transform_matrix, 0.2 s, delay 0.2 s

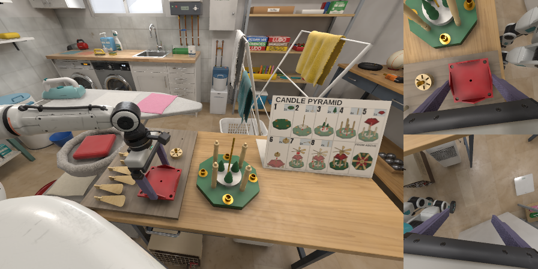R 222 -458 133, 0 0 -100, 1 -100 0, 128. L 330 332 59, 6 -13 -99, -91 -41 0, 121. Base. Head 31 39. Camera 143 45 510, 66 40 -63, 52 -85 0
right matrix: 1.000 0.009 0.001 0.222 0.009 -1.000 0.003 -0.458 0.001 -0.003 -1.000 0.133; gripper: 0.128
left matrix: 0.409 -0.910 0.061 0.330 -0.901 -0.414 -0.133 0.332 0.146 0.000 -0.989 0.059; gripper: 0.121
base: 0.000 0.000 0.000
head: 0.547 0.680

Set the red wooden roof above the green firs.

left matrix: 0.410 -0.910 0.060 0.337 -0.901 -0.414 -0.133 0.317 0.146 0.000 -0.989 0.147; gripper: 0.111
head: 0.545 0.680
